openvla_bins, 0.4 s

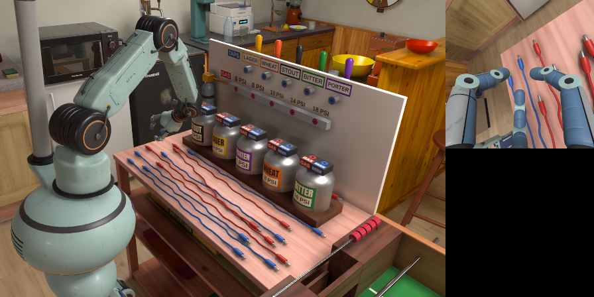R -278 -71 1606, -64 37 67, 66 72 23, 35, tips 0 -26 147, 22 13 146, -22 13 146. Base. Camera 844, 3 -88 -47

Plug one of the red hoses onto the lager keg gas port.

106 139 181 110 165 169 64 128 128 128 128 128 128 128 128 128 128 128 128
